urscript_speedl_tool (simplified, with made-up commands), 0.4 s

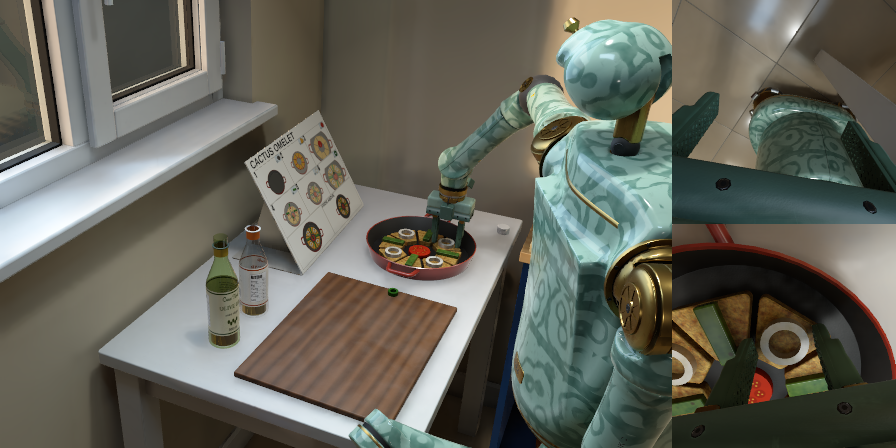R 316 870 1607, 0 100 0, 92 0 -40, 50. L 93 953 764, 0 100 0, 4 0 100, 110. Base. Camera 1662, 2 46 89, 100 -4 0

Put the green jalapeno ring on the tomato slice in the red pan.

right: speedl(in_tool([-0.003, 0.001, -0.035, 0.00, 0.00, 0.00]), a=5)
right: rq_move(139)
left: speedl(in_tool([0.000, 0.000, 0.000, 0.00, 0.00, 0.00]), a=5)
left: rq_move(0)
set_base([0.000, 0.000, 0.000])
